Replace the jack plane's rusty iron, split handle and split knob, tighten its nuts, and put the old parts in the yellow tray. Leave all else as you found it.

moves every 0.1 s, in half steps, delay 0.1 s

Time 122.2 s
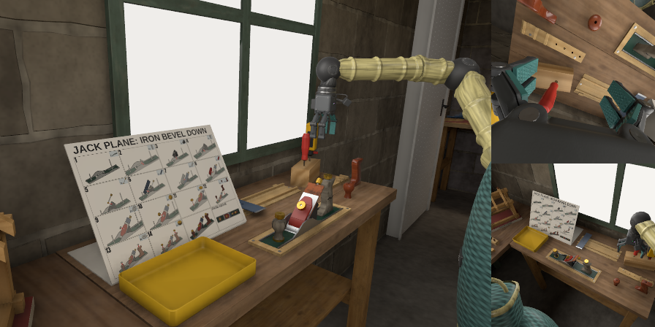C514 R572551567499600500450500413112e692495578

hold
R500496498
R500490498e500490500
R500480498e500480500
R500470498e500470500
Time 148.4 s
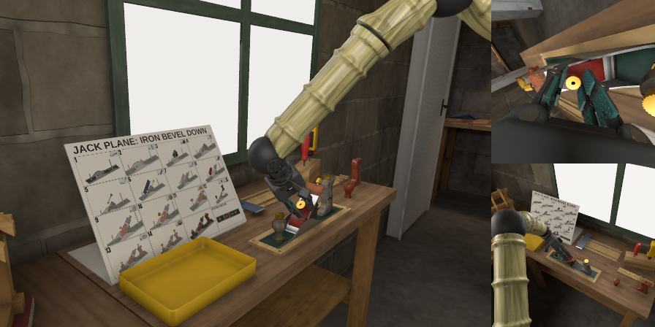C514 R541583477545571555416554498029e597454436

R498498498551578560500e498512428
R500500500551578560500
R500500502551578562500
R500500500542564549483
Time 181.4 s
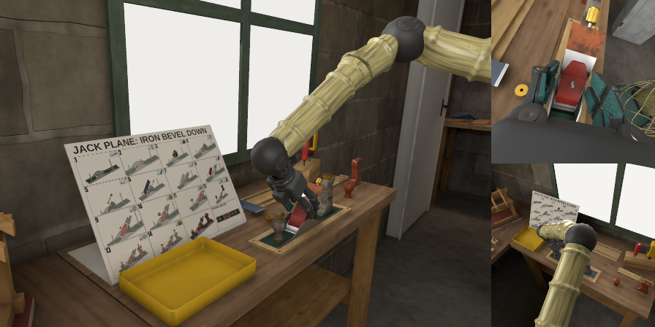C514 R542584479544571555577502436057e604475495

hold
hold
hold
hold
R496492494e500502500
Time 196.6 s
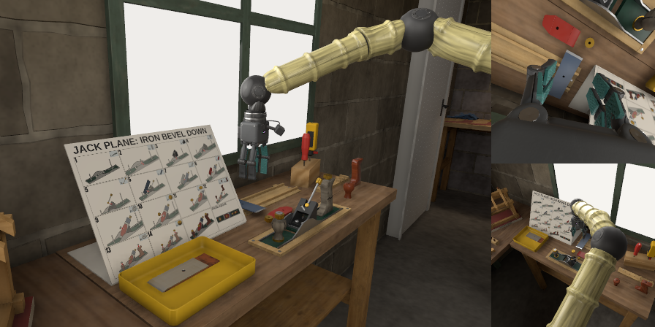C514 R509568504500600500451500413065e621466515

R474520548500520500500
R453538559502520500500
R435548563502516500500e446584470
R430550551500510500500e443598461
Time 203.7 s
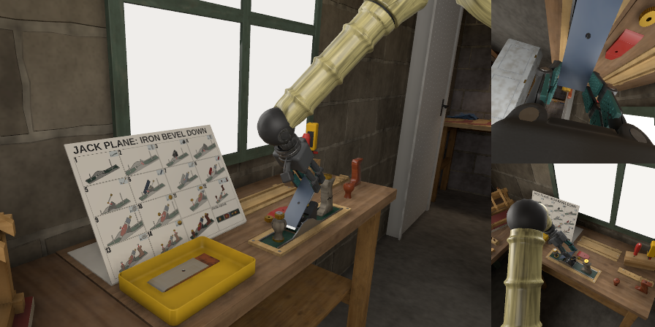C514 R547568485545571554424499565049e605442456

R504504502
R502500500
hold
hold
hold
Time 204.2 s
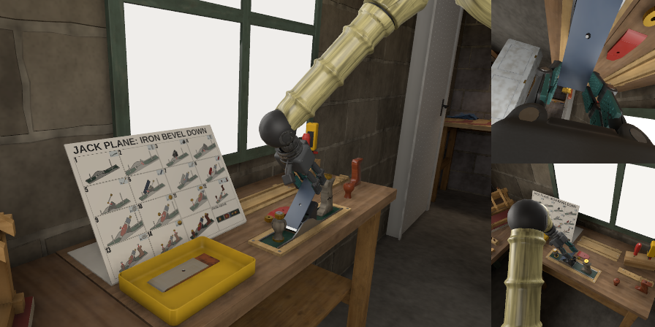C514 R547569485545571554424499565049e605442456

R502500500
R504502502
R504502502
R504504502
R504504504
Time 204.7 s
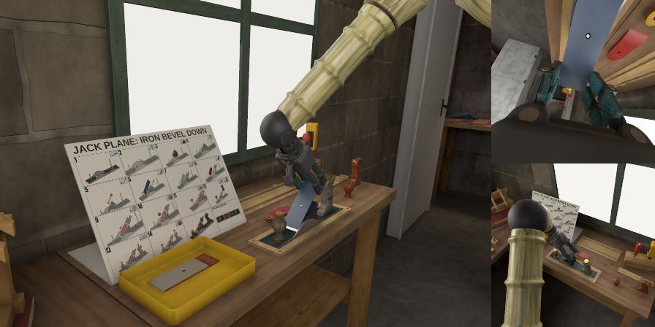C514 R548569486545571554424500565049e605442457

hold
R500500500
hold
hold
R504504504
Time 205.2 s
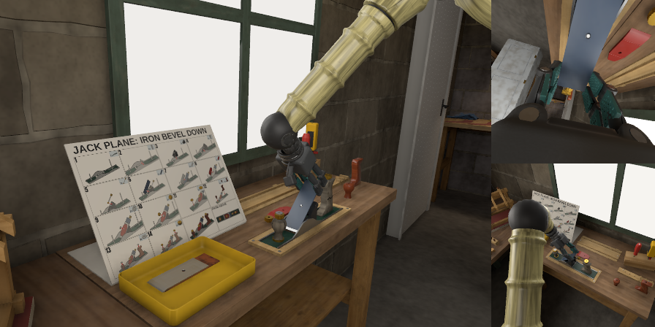C514 R548570486545571554424500565049e605442457

R509510509
R509512509e501504512
R507510509
R508508507
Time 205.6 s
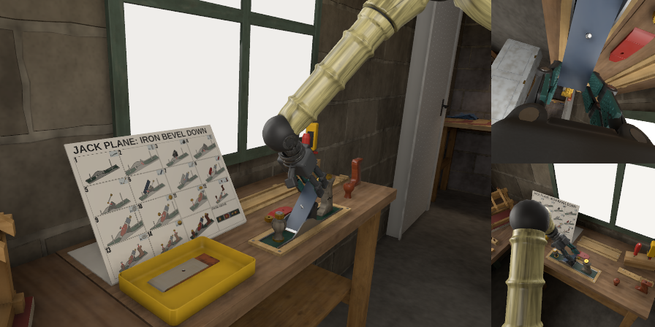C514 R550572488545571554424499565049e605443458

R506506504
R504502502
R502500500500500500510
R502500500
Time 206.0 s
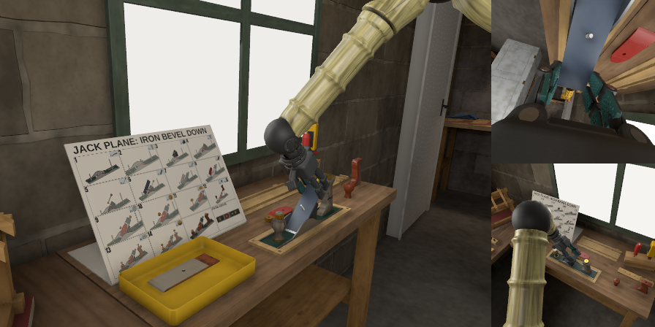C514 R551574489545571554424499565049e605443459

hold
hold
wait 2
R494490494
R487480485500500500506
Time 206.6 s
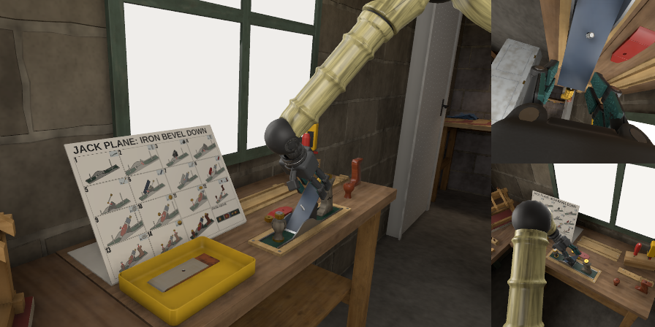C514 R551574489545571554424500565059e605443459

R482472477498496498500
R480470474494494498500
R478476476488488495500e507492513
R478482478481478488500e506498525
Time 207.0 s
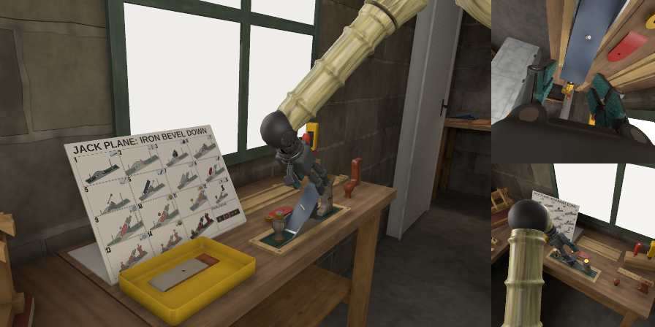C514 R547569485545571554422502563065e606442457

R464488467469464482500e504506530
R446488450458450477500e499516538
R427490432450434474500e493528540
R416494425446422474500e485542537
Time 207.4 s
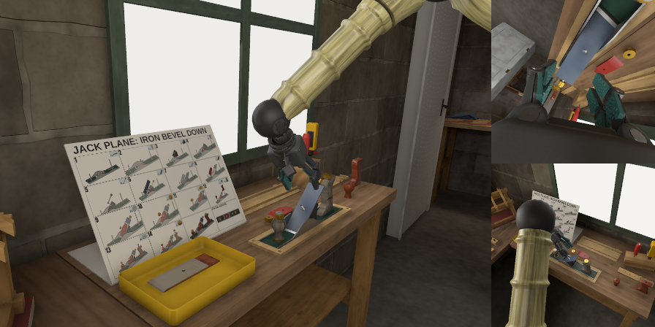C514 R539565477541577549410524537065e606443463

R410502421444416474500e478554528
R406506418446414476500e474562520
R404510416449412480500e469568508
R406514418453410484500e468572500
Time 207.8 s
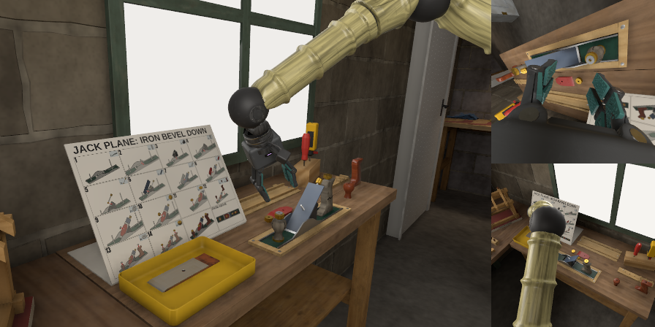C514 R520565460531587537416544467065e602454469

R408518421455408488500e468574496
R410522423457408491500e467578485
R413524427462410495500e470574476
R417528427466410499500e472574472
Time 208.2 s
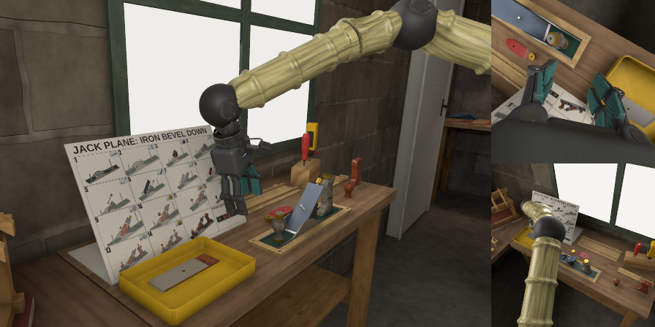C514 R498569441520595522472527408065e592475465

R423530432470410502500
R427532436472410504500
R436534445475416506500
R447536456479426508500
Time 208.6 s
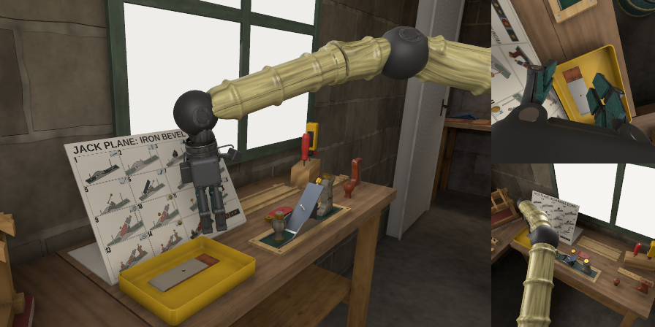C514 R482575427509599510537506407065e587490457

R464532469485442509500
R477526480489458507500e498530498
R489520487493470508500e497522510
R493520491496478506500e501514510
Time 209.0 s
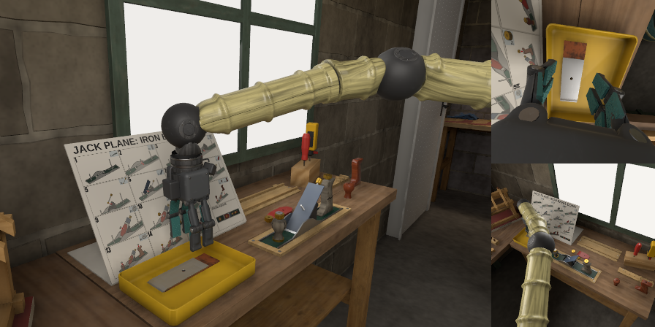C514 R475580421503600503568500427065e586497454

R496514496496484504500
hold
hold
hold
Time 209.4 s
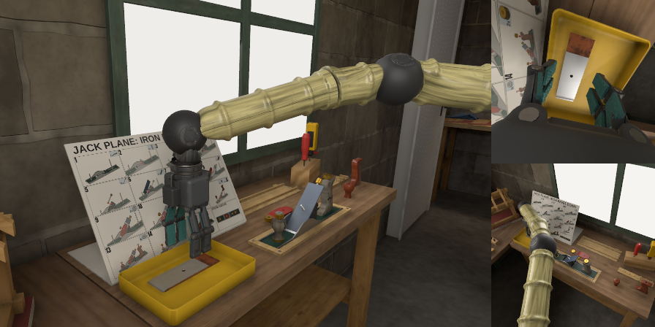C514 R474583420500600500577500436065e586499456

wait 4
R500500502
hold
hold
R502500498
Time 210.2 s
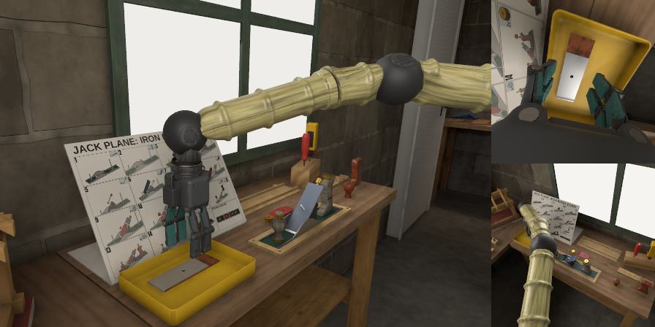C514 R474583420500600500576500436065e586499456

R502502498500500500492
R500506500
R500516500500498500500
R500532500
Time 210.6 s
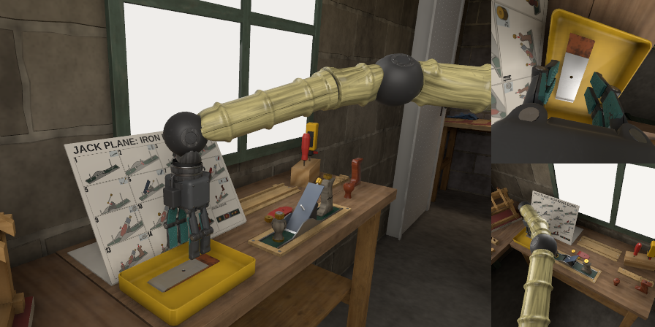C514 R474585420500600500577500436057e586499456

R500542500
R500540500
R500534498
R500524498
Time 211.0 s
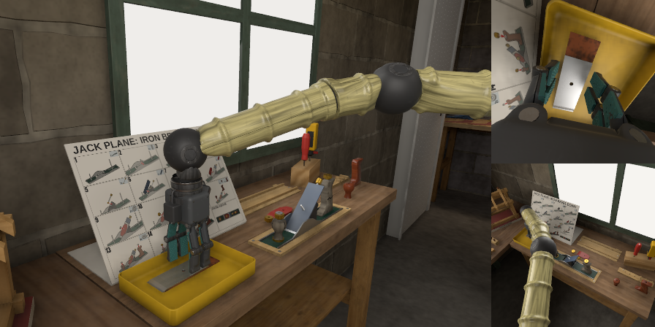C514 R474593420500600500577500436057e585504455

R500514500
hold
R502502500500498500500
hold
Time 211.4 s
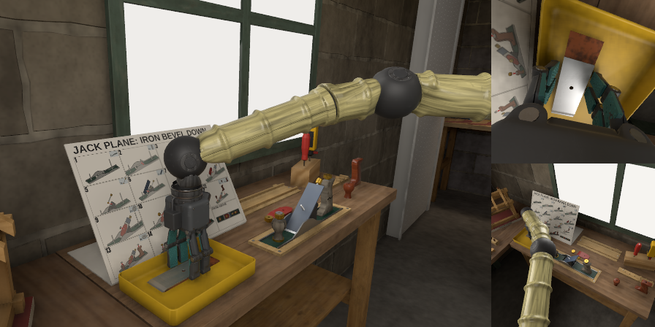C514 R474596420500600500577500437057e585506454

hold
hold
R500498500500500500482
hold
hold
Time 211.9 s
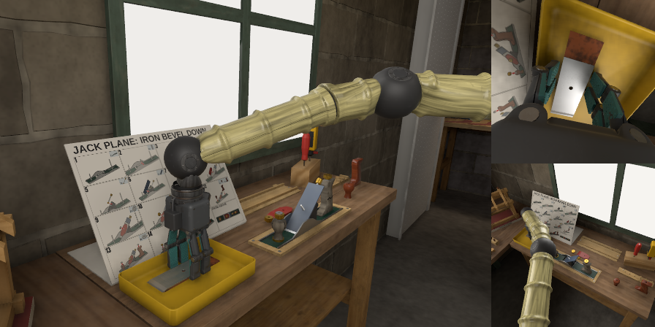C514 R474596420500600500578500437053e585506454

hold
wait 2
R500488500
R500474500
R500454500
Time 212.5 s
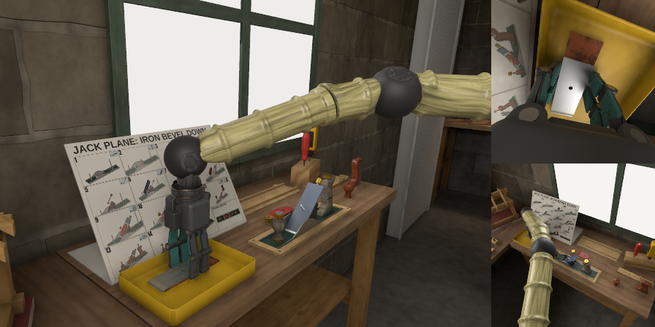C514 R474594420500600500578500437049e585505455

R500442500e503472510
R502448500502500498500
R508464503504500496500
R517466511509500493500
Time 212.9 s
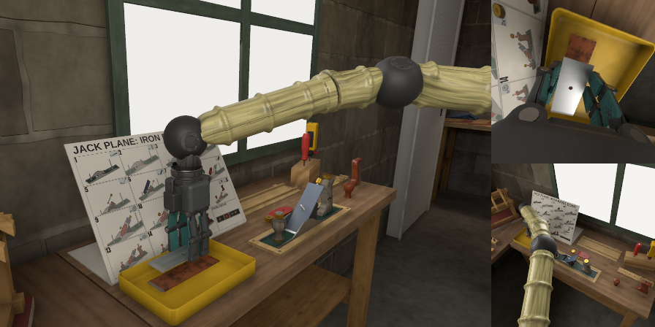C514 R474585420500600500578500437049e586500456

R530458522513500489500
R551444536517502485500
R570438550521502482500
R586434561524500478500e523426544
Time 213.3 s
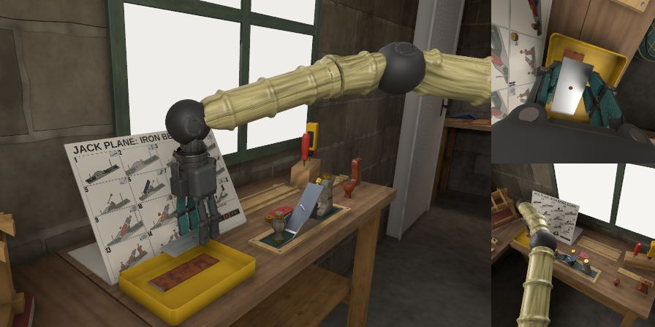C514 R481576425508599510577500437049e587491458

R593436565526500476500e526430546
R597442568526500476500
R599448570524500476500
R601450572524502476500
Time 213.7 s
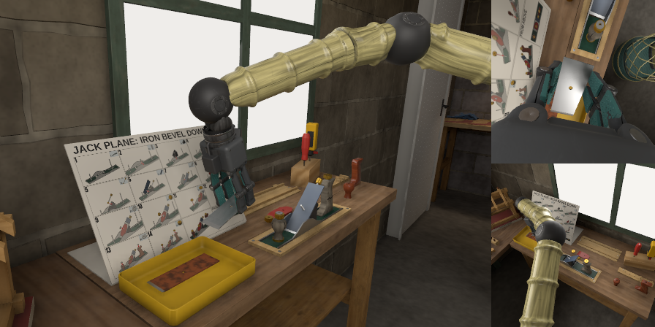C514 R500563439522594528577501437049e593474469

R603456574526502476500e535446543
R602468578526500478500e535454545
R600480578524500478500e533460541
R589494571520502479500e527472534
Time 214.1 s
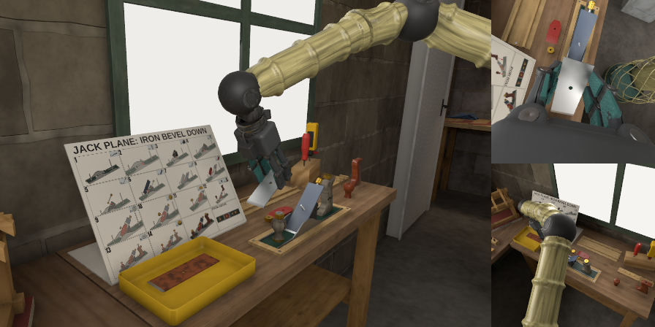C514 R522555455535583544577501437049e602461479

R572508560517502483500e518486527
R547518542513500489500
R528520528507500492500
R518530523
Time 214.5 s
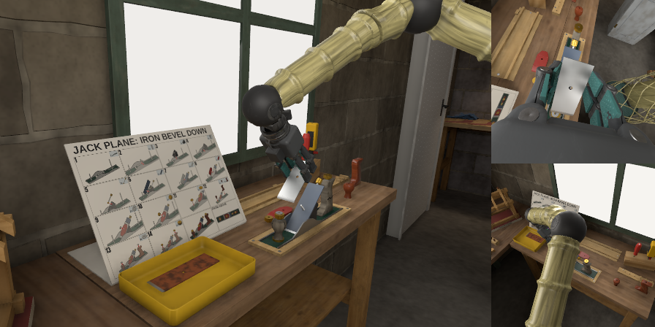C514 R538557469545572554577500436049e606457486

R512540521
R503556518e489532509
R495566514e484542505
R491556507e484538499
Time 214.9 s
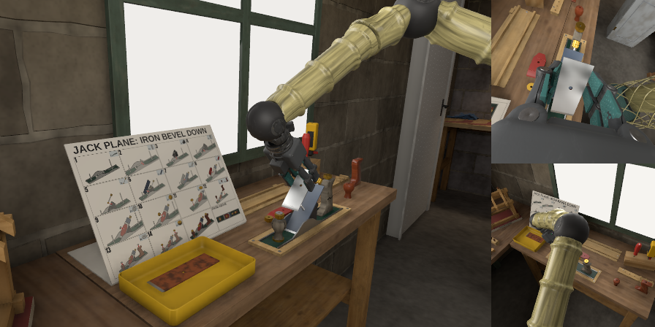C514 R540565473546571554577499436049e605461487

R494534504e488524497
R496512500e494510498
Re498502500
hold
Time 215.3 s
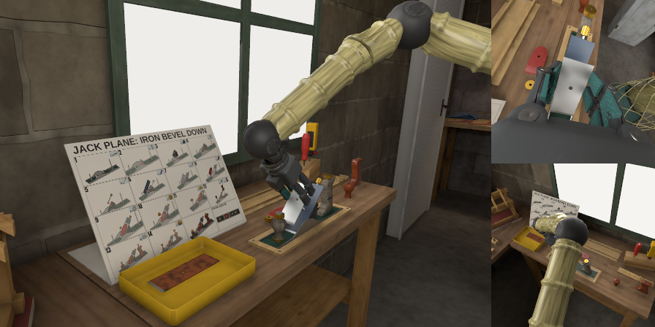C514 R538573475546571554577499436049e603467487

hold
R504504502
R510508507
R511514511
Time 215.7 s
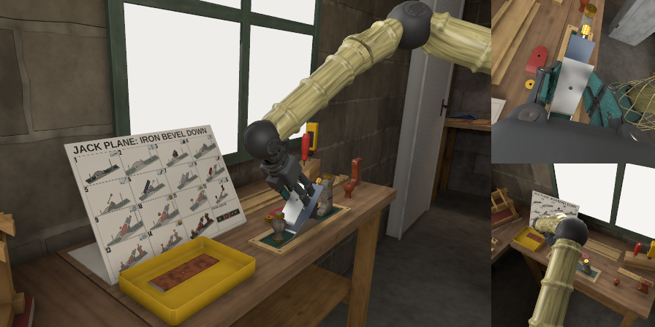C514 R539574475546571554577499436049e603467488

R511516513
R511514511
R508510507
R504504502
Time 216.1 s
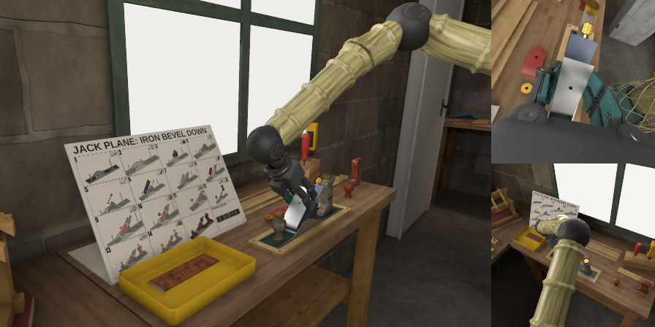C514 R541578477546571554577499436049e603468489

hold
hold
R502498500
hold
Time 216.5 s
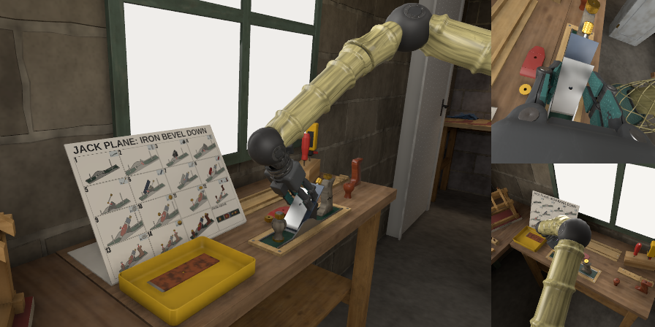C514 R541578478546571554577499436049e603468490

R502500502
R502504502
R504506504
R506506504
